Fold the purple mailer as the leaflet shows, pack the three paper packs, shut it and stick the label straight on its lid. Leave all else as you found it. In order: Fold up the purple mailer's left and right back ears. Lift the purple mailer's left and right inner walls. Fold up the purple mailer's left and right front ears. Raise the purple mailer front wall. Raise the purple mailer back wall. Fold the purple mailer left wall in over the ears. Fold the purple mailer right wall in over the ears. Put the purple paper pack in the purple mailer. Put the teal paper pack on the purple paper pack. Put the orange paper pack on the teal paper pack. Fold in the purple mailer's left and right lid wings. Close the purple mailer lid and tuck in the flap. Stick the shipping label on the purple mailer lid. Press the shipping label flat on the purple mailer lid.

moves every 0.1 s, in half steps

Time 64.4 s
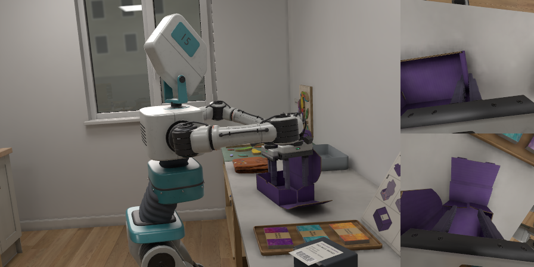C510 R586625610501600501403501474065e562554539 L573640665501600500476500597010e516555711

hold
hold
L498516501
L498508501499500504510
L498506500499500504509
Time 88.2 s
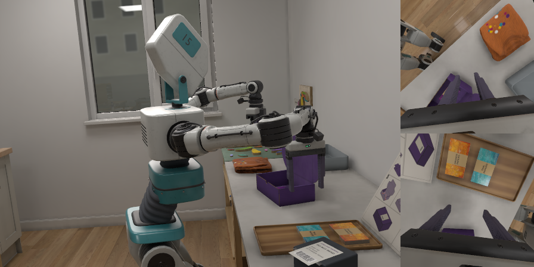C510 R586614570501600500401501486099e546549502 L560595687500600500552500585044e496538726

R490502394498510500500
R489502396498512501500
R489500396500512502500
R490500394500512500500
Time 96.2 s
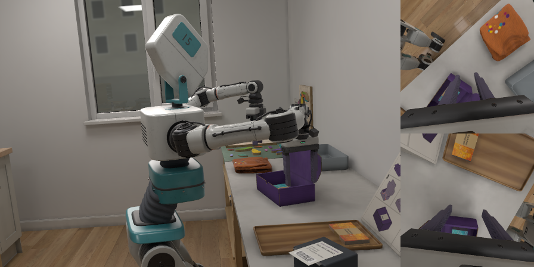C510 R586614584501600501402501479093e555547518 L560595687500600500552500585044e496538726

R530500398500508500503e466508431
R538502400500510502500e467508442
R544500400498510501500
R547500403498510500500
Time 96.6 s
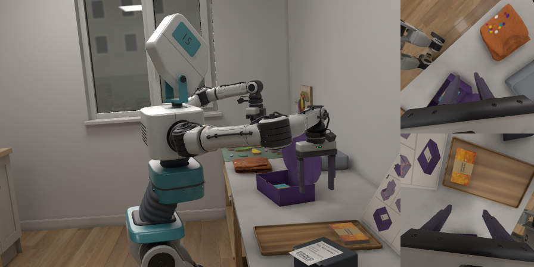C510 R593614565500600500401500484096e548549504 L560595687500600500552500585044e496538726

R547502405498508500500
R547502403498508500500
R549500403500510500503
R547500403500510498500e487500484
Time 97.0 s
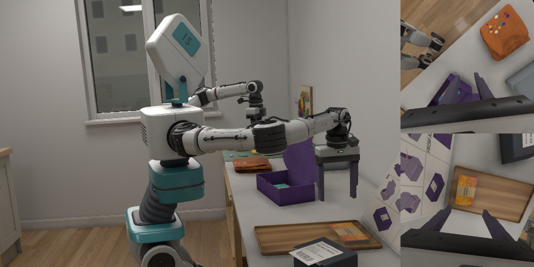C510 R605615541500600501400500492096e544551498 L560595687500600500552500585044e496538726

R544502410499508498500e490498489
R526500445
R509500482498502500500
hold
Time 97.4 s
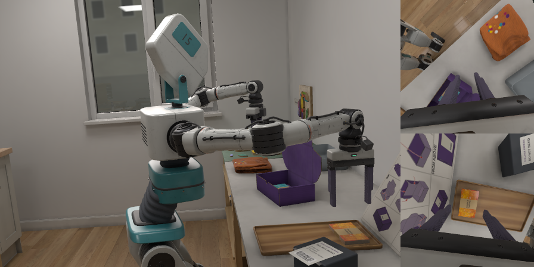C510 R610615530500600500400500495099e542551497 L560595687500600500552500585044e496538726

hold
hold
hold
R497530503500500500494
R495562505500500500491
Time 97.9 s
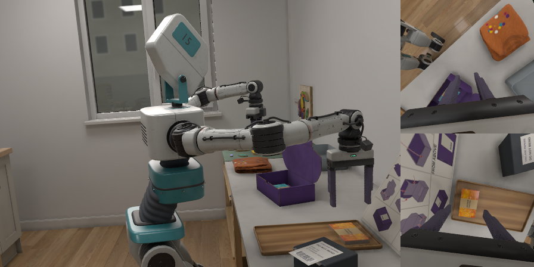C510 R609617531501600500400501495099e542552497 L560595687500600500552500585044e496538726

R493576502500498500500
R493572502
R495572503
R500568502e503514505
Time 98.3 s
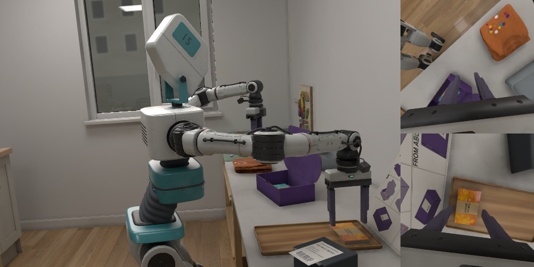C510 R608634532500600500400500494090e542558496 L560595687500600500552500585044e496538726

R500548500
R500524500
R500510500
hold
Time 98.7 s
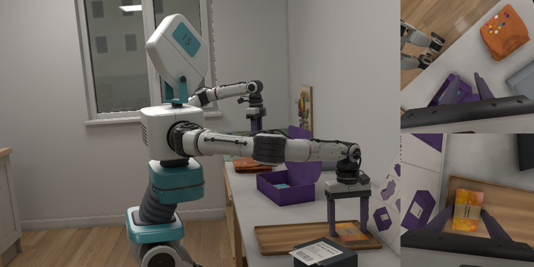C510 R608641532501600500400501494090e543559497 L560595687500600500552500585044e496538726

hold
R500500500500500500481
hold
hold
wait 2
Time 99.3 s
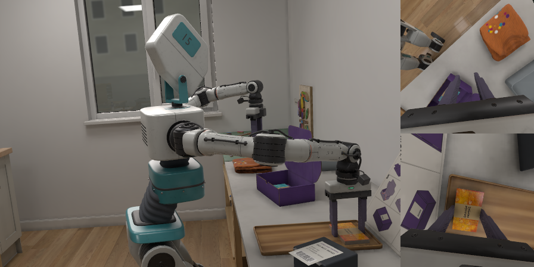C510 R608641532501600500400501494076e543559497 L560595687500600500552500585044e496538726

hold
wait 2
R500486500
R500468502
R495438511
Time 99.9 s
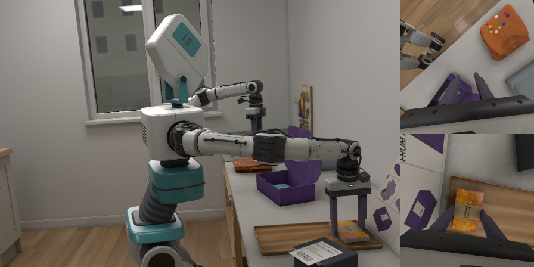C510 R608638532501600500400501494076e542558496 L560595687500600500552500585044e496538726

R489416526
R477426556500498500500
R465450582500494502500
R458468592500492502500e519482523
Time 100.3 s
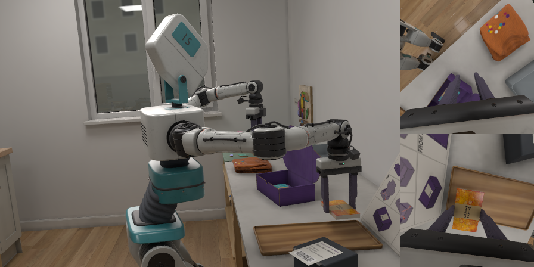C510 R603623543501600500400501492076e543554498 L560595687500600500552500585044e496538726

R457478594500492500500e520484526
R455482596502494500500e523488531
R457482596502494500500e526484537
R459482597501492502500
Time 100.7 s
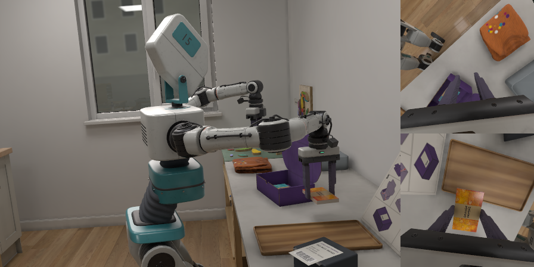C510 R594618564501600500401501487076e548550504 L560595687500600500552500585044e496538726

R460484599501492502500
R466490603500492500500
R471496604500492500500
R478498604502494500500e532486578
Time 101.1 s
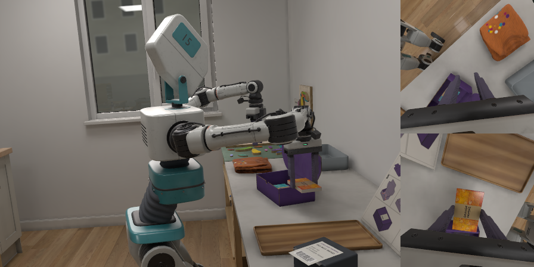C510 R586616586500600499402500481076e556548518 L560595687500600500552500585044e496538726

R480498604502494500500
R482498605500494498500
R479500606500494498500
R479500606
